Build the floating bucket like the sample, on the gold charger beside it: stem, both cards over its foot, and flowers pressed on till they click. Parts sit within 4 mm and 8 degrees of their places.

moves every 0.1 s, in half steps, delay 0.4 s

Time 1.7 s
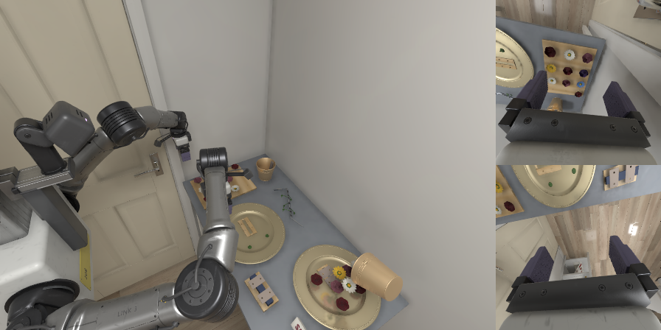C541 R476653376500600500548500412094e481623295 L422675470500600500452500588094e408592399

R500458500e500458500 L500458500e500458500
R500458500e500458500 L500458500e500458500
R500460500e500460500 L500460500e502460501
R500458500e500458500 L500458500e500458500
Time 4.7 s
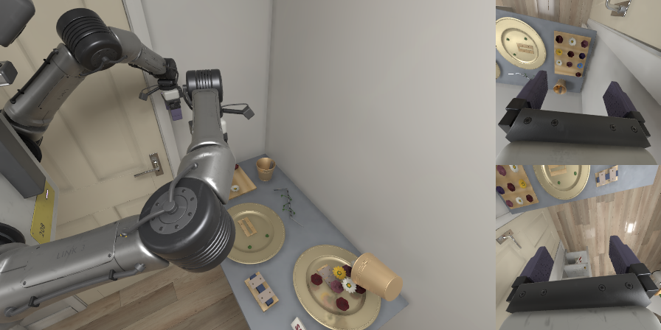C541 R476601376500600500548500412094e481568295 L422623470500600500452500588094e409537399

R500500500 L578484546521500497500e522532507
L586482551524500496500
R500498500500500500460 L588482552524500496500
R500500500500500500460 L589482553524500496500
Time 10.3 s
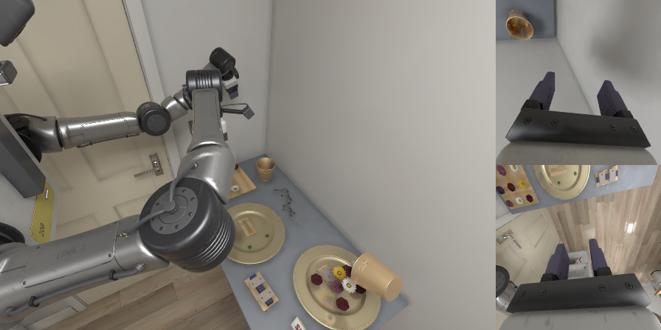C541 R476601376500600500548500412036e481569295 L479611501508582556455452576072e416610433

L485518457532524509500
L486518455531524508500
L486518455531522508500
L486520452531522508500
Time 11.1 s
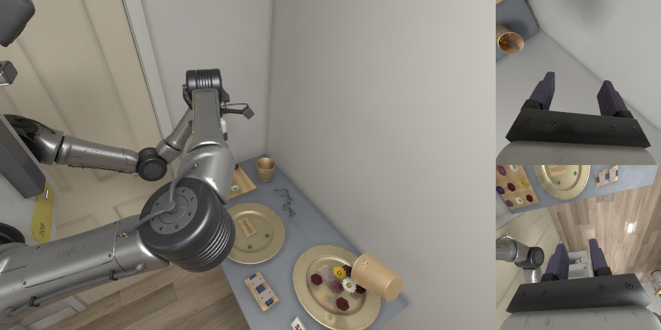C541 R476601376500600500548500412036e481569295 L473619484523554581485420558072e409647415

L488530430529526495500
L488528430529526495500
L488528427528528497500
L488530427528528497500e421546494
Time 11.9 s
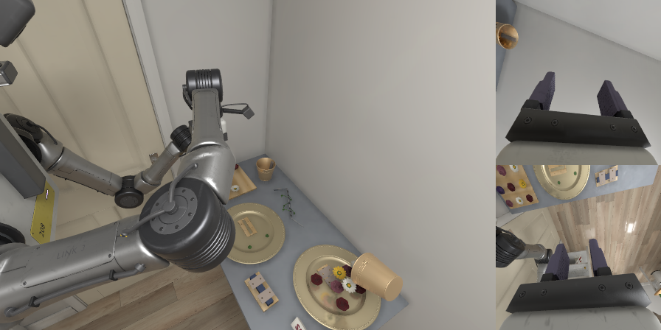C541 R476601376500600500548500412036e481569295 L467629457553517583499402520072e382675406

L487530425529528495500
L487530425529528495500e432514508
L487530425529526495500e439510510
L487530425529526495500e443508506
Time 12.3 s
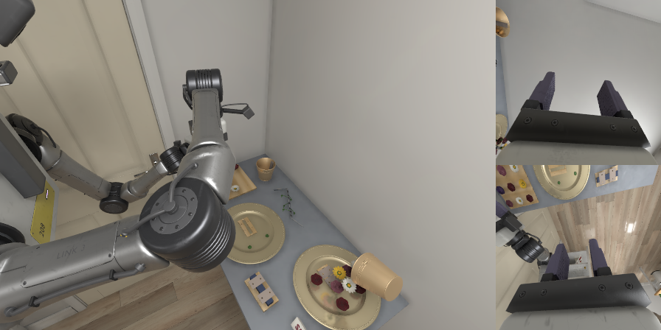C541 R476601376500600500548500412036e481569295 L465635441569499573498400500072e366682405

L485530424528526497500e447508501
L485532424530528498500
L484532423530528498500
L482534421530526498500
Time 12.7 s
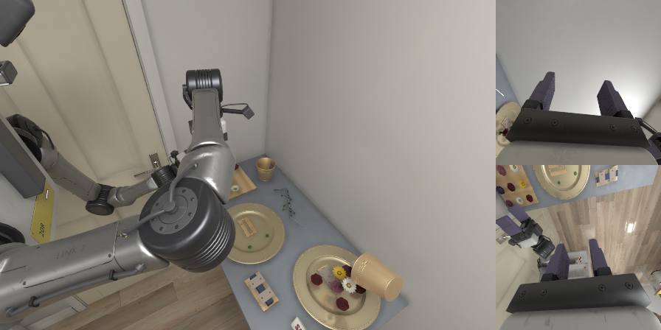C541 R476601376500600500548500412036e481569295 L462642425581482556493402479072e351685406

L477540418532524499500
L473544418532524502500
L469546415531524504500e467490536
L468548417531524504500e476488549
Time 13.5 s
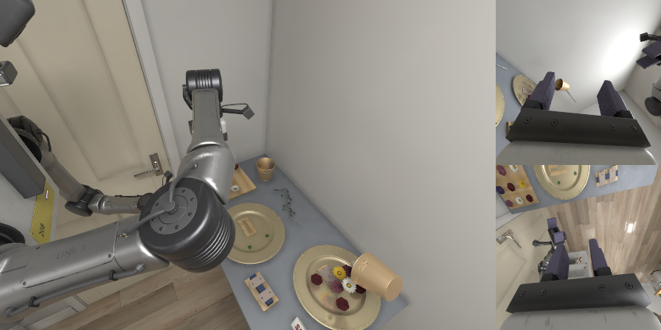C541 R476601376500600500548500412036e481569295 L454657392594467511478419445072e333686407

L465550415533524505500
L466550416533522505500
L466552413532522506500
L463554414533524507500
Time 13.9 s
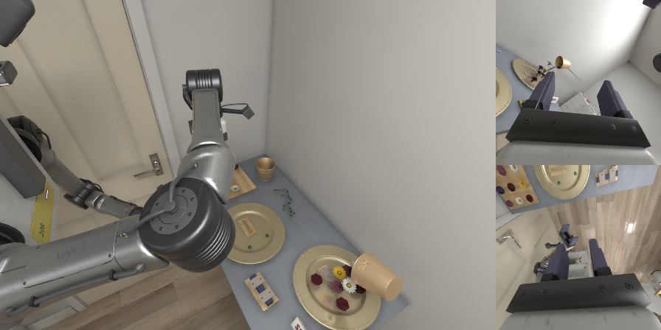C541 R476601376500600500548500412036e481569295 L446667374595471489472433432072e329685414

L463552414534524506500
L463552414533522505500
L464552417532522506500
L464552419532522506500
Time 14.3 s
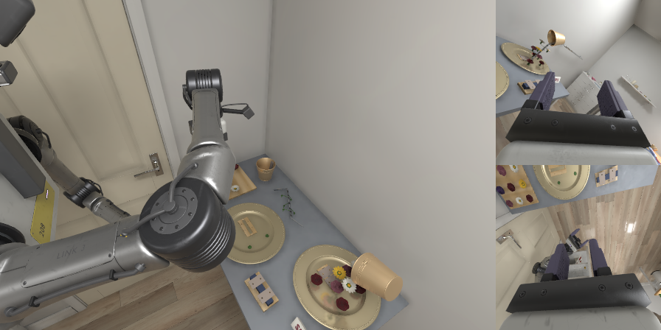C541 R476601376500600500548500412036e481569295 L439678356593480468462449423072e327684414

L469548427532520509500
L475540436533518512500e448504382
L480536446532516516500e454496380
L486532460534514517500e469492389
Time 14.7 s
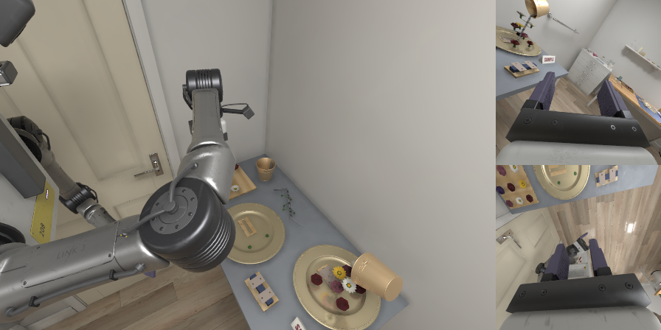C541 R476601376500600500548500412036e481569295 L432689338586493450451466420072e324686407

L488530464534512517500
L490530465533510519500
L490528467533510519500
L489526466533512519500
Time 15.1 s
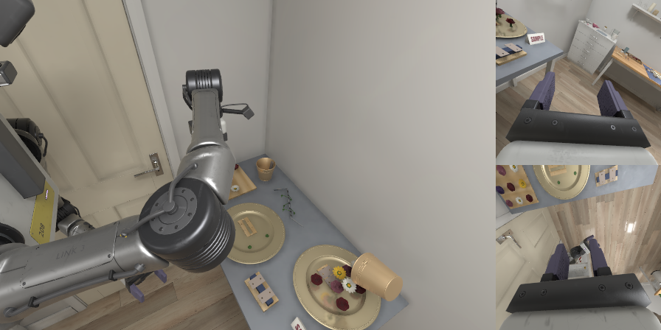C541 R476601376500600500548500412036e481569295 L426698324579513440442480421072e315687385

L489524469531510518500
L490522472528508516500
L493516478521506511500
L496510488514506507500
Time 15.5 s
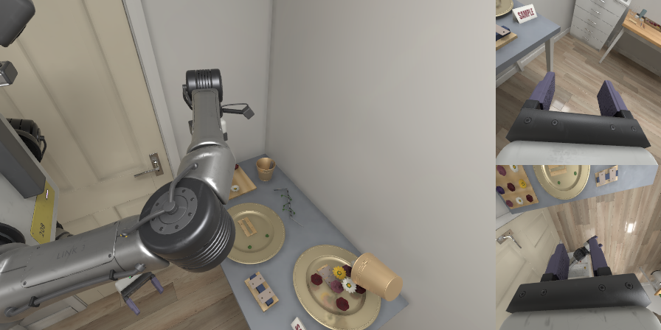C541 R476601376500600500548500412036e481569295 L424704317570537440438491422072e313684367

L499504494
hold
hold
hold
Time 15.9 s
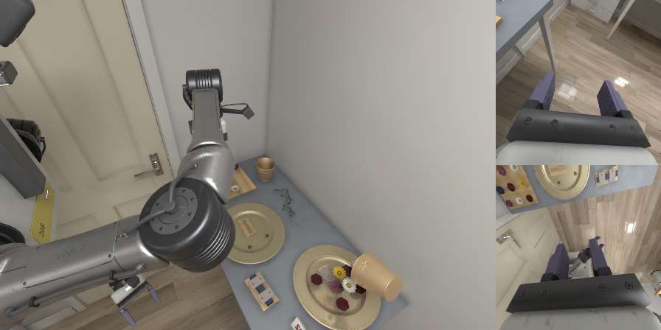C541 R476601376500600500548500412036e481569295 L422709311562556445434499425072e314681356

B506500498
B515500494
L503500502 B527500488
B538500484
B548501480
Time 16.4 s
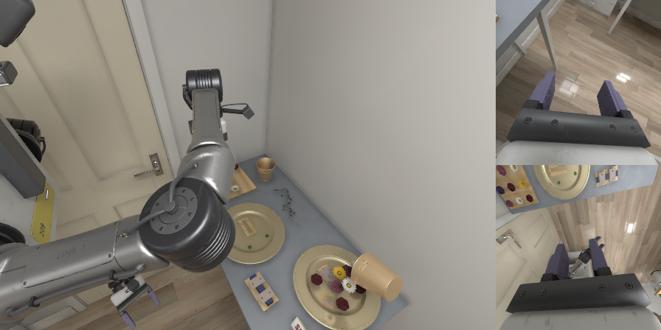C541 R476601376500600500548500412036e481569295 L422709310560559445432500426072e314681355

B556502477
B561503474
B566504472
B569506471
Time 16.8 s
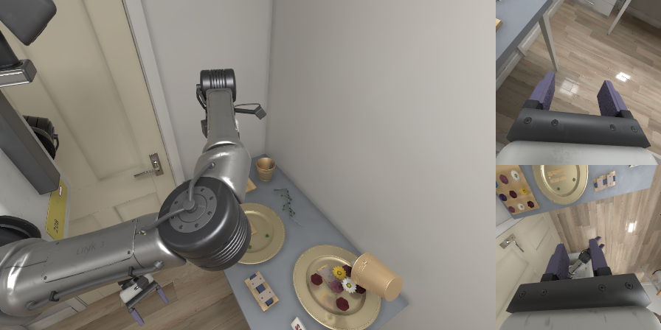C541 R486601377500600500545500411036e489569296 L429709313558559444430500428072e324681360

B570507470
B569508471
B565510472
B560511474
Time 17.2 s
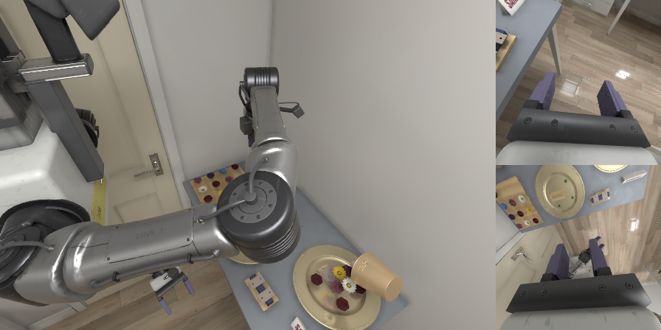C541 R510601380500600500539500408036e507569299 L450709320554559440425500433072e348681375

B553510477
B545509480
B535508485
B525506489
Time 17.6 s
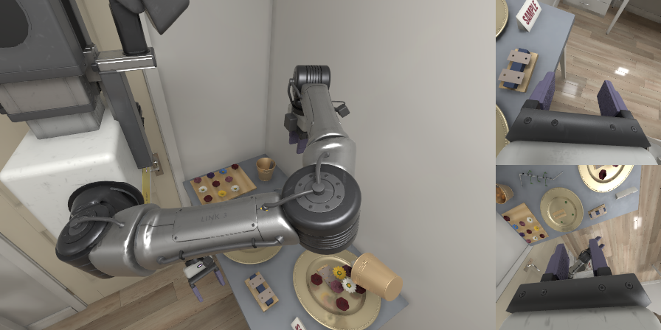C541 R538601383500600500531500405036e528569303 L473709329549558435420500440072e376681392

B514503494
hold
hold
hold
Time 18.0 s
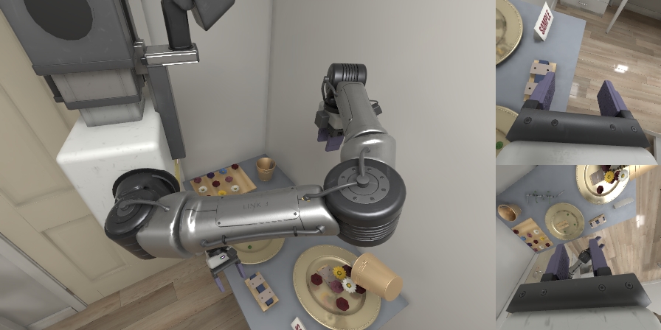C541 R557601385500600500525500403036e542569306 L489709335545559432417500445072e395681404

hold
hold
hold
L510508507
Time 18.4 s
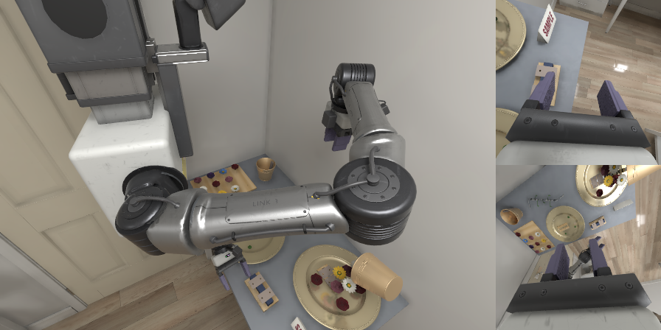C541 R560601385500600500524500403036e545569306 L491709336544559432416500446072e399681406

L522518514502500501500
L540534526503502502500
L555546533505502503500
L564554542507500504500
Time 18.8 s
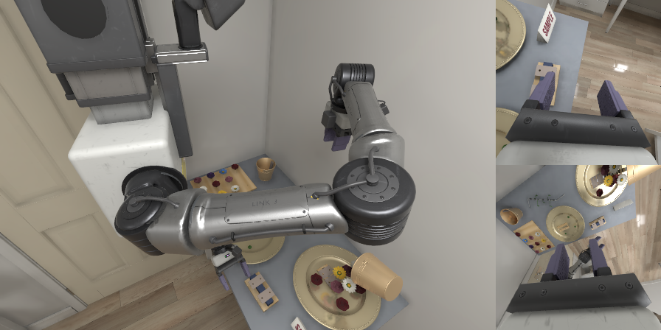C541 R560601385500600500524500403036e545569306 L491709336544558432416500446072e398681406

L559552541507498504500e560518525
L546540532505498503500
L531526522503498502500
L515512510
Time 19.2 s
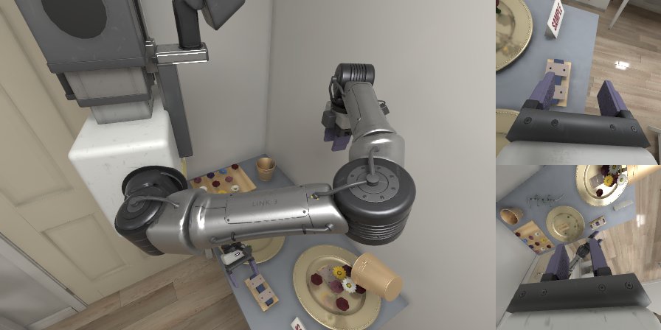C541 R560601385500600500524500403036e545569306 L500717342542561433416500446072e406684409

hold
hold
hold
hold
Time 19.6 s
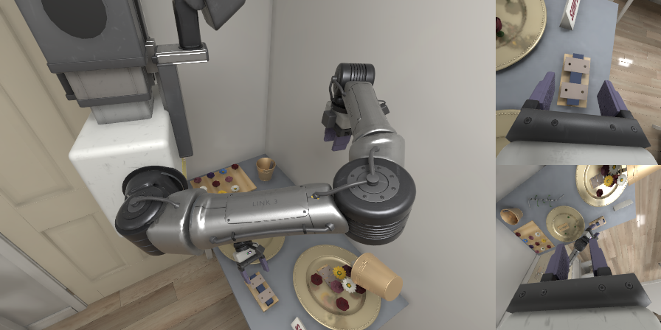C541 R560601385500600500524500403036e545569306 L509725348542564436416500445072e416687413

hold
hold
L498500499
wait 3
L500506500
L500514500
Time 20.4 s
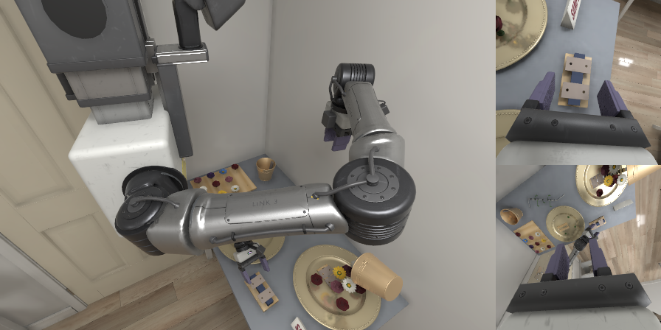C541 R560601385500600500524500403036e545569306 L509725348542564436416500445072e416687413

L500524500
L501532498502498501500
L501534498
L499530497
L499522502
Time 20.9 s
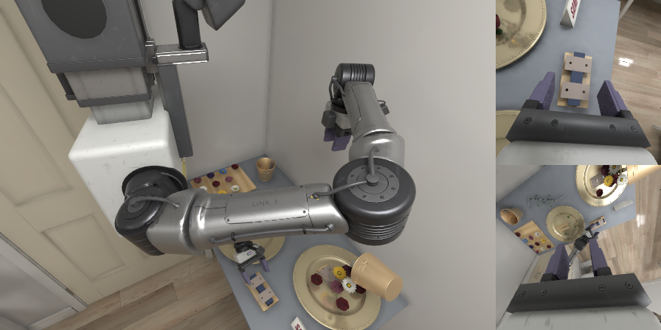C541 R560601385500600500524500403036e545569306 L509726348542564436416500445072e416687413

L499512502
hold
hold
L500500500
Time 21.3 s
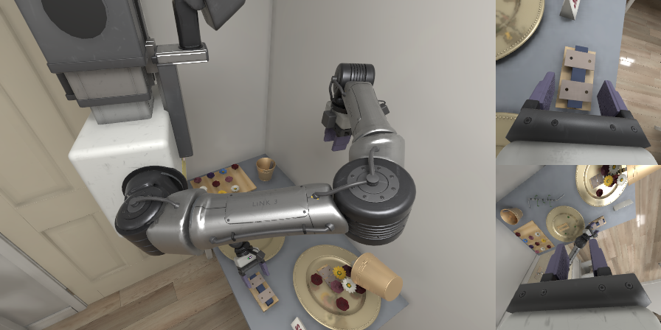C541 R560601385500600500524500403036e545569306 L509733347542565436417500445072e418687413

hold
L500500500500500500474
hold
hold
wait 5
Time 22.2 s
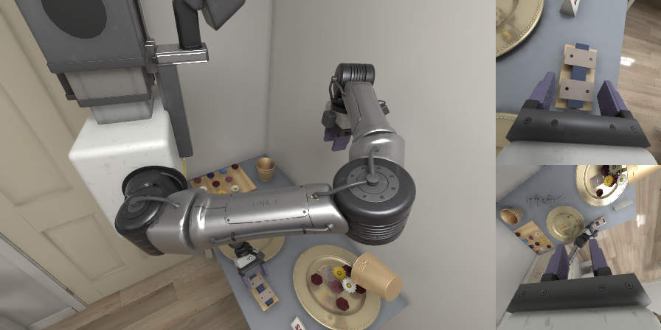C541 R560601385500600500524500403036e545569306 L509734347542565436417500445072e418687413

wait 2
R499514502502502501500 L500494500
R498530506503506502500 L500488500
R498556511507512504500 L500480500
R497578515510516507500 L499472502e493498503
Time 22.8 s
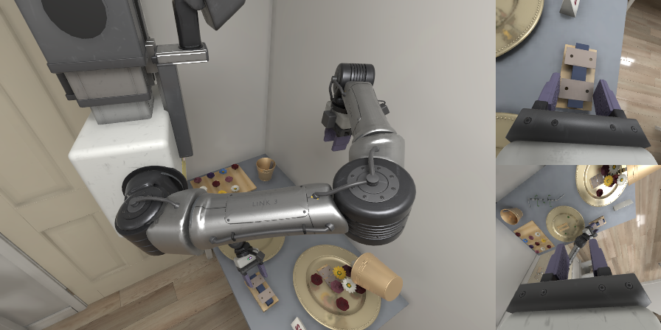C541 R560601385500600500524500403036e545569306 L509734347542565436417500445057e418687413

R498596518512520508500 L499466509e493500507
R497604522513522509500 L500464522501500503500e492502512
R497608522513524509500 L501456539501500506500e492502519
R497608522513524509500 L502444556501500506500
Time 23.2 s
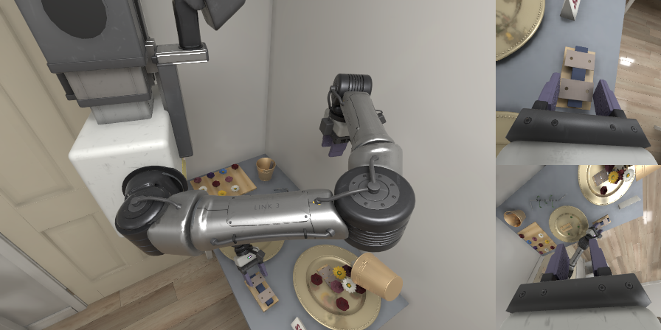C541 R560609387498600503518504402036e546572306 L509731347542565436417500445057e417687412

R497610519513524509500 L502434570502500508500
R496608521516524508500 L502430578501502510500
R499608521516524508500 L506430583502502508500
R500608522513522509500 L509436589501502506500e516506556
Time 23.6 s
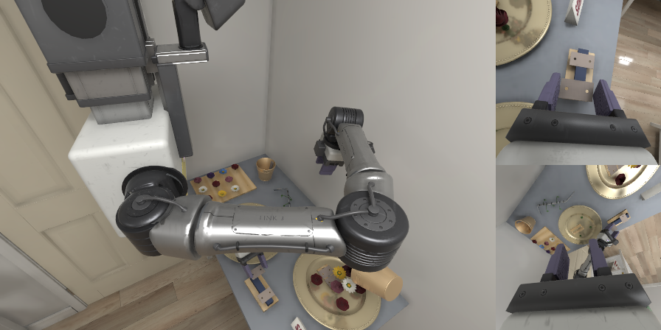C541 R559633392492599514499514401036e548589305 L509720355540566437417498444057e415687416

R497610522513522509500 L511444593499502504500e521506564
R497608522514524507500e491566503 L513448597499502504500e522504565
R499608521514524507500e488566504 L513452597e522500565
R499606521513524509500e486568507 L512456596499502502500
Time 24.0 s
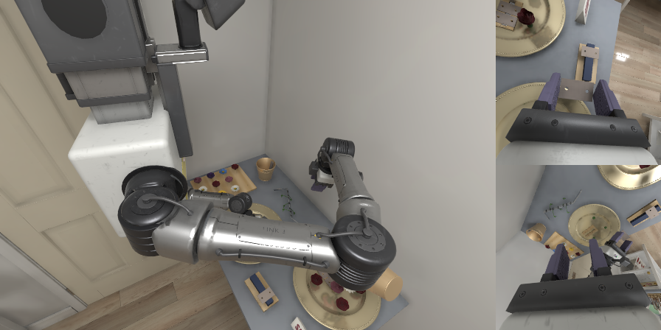C541 R559656396489596526482524405036e548604304 L509706372536569437417493445057e416688426

R497606522515524510500 L506472593
R497608522516524508500 L497490589
R499608521514524507500 L481520583498502499500
R499608521513524509500 L471546581
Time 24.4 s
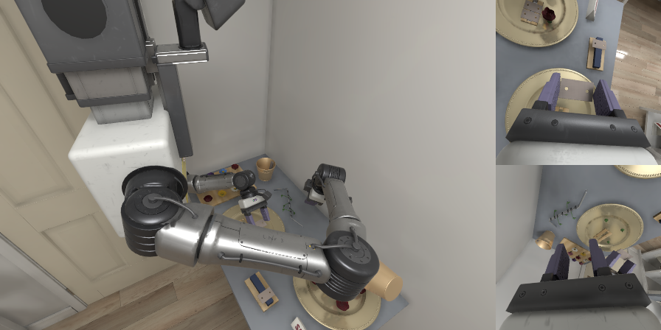C541 R559676400489593536466531411036e546615305 L512697390534570437416492446057e419689436

R499608521513524509500 L463562579498502499500
R500606519513522509500 L461566575499502497500
R500598519513520506500 L457570573
R501586517511520505500 L456572571501502496500
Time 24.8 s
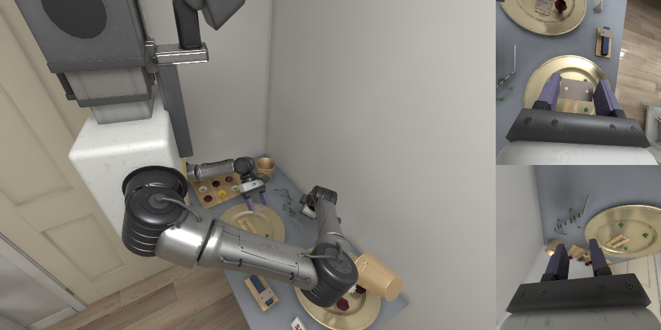C541 R558698404490588547449536422036e542630308 L510697408533569435415491447057e418687449

R501564513509514504500 L453574565500502493500
R502540508505508503500 L448572557498504492500
R502520504502504501500 L447568549499504490500
L452560540499504490500
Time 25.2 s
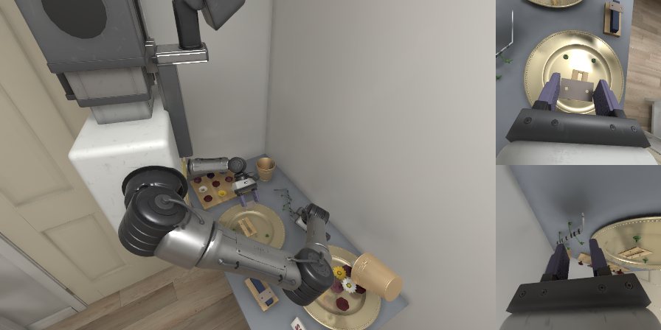C541 R558720409493582556436540434036e535645313 L501711424533568435415492449057e406682458

L463546528500504493500
L476530518501502496500
R501498498 L490514508
L496506502
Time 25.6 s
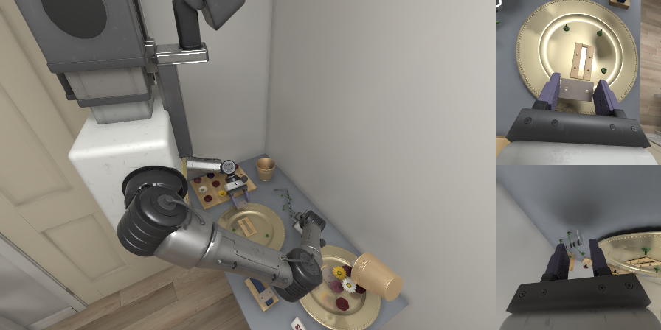C541 R558728410495580559432540439036e530652317 L491726435536565433413498451057e395678462

hold
hold
R499508504
R499516509
